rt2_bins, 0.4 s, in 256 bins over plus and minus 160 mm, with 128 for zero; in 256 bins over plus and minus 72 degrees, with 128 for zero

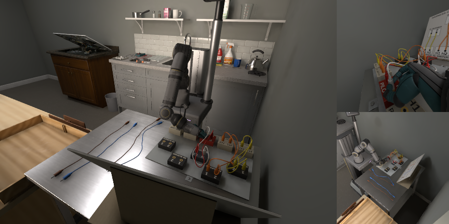R 366 282 141, -56 62 -55, 70 71 10, 1, tips 18 28 90, 16 47 91, 5 38 53. Base. Camera 1020 419 621, -77 -41 -49, -47 88 1

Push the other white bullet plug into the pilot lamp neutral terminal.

0 129 128 125 132 124 128 255 128 128 128 128 128 128 128 128 128 128 128 128
